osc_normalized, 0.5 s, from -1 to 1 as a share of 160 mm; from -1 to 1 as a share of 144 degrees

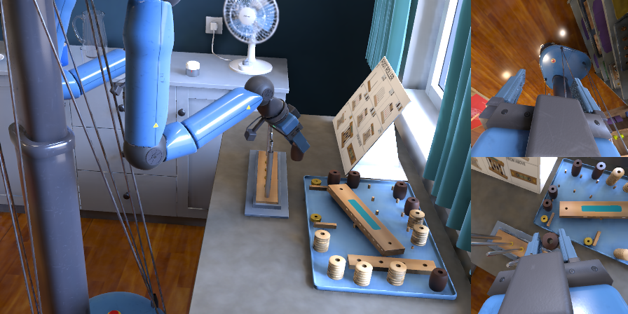R 487 -251 176, 62 -9 -78, -13 -99 1, 37. L 255 233 107, 0 0 -100, 10 -100 0, 94. Base. Camera -476 -1188 832, 55 69 -47, 80 -60 4

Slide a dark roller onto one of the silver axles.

[0.143, 0.533, 0.395, -0.003, -0.009, -0.137, 0.43, 0.000, 0.000, 0.000, 0.000, 0.000, 0.000, -1.00, 0.000, 0.000, 0.000]
